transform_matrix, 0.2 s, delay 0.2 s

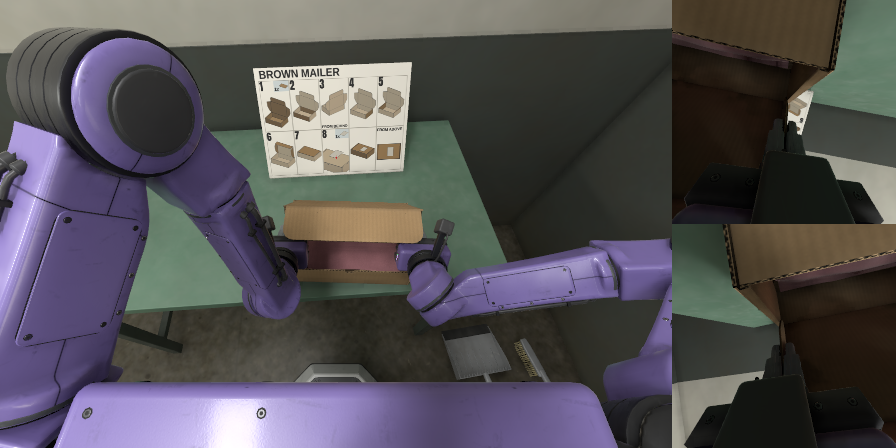R 450 -170 957, 89 -3 -45, 4 100 1, 6. L 456 102 955, 89 -2 -46, 1 100 -2, 7. Base. Head 0 58. Camera 119 0 1514, 52 0 -85, 0 -100 0
right matrix: -0.452 0.041 0.891 0.450 0.028 0.999 -0.032 -0.170 -0.892 0.011 -0.453 0.957; gripper: 0.006
left matrix: -0.457 0.010 0.889 0.456 -0.011 1.000 -0.016 0.102 -0.889 -0.017 -0.457 0.955; gripper: 0.007
base: 0.000 0.000 0.000
head: 0.000 1.020

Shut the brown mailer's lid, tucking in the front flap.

right matrix: -0.459 0.037 0.888 0.448 0.031 0.999 -0.025 -0.170 -0.888 0.016 -0.459 0.954; gripper: 0.004
left matrix: -0.453 0.011 0.891 0.454 -0.008 1.000 -0.017 0.102 -0.891 -0.015 -0.453 0.954
